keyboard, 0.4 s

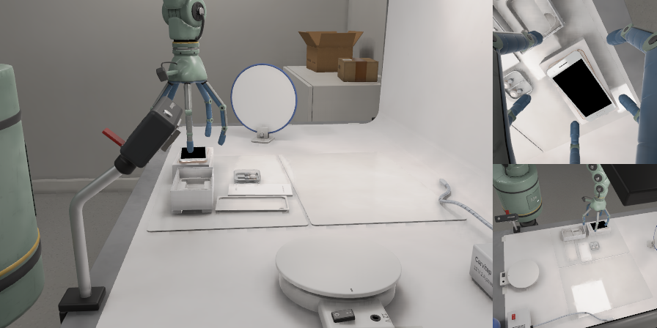R -135 269 1086, 0 100 0, -12 0 99, 136, tips 0 -74 191, 70 -23 192, 43 60 192, -43 60 192, -70 -23 192. Camera 368, 0 29 96, 100 1 0

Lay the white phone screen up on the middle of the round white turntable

> d5 f15 s5 e1
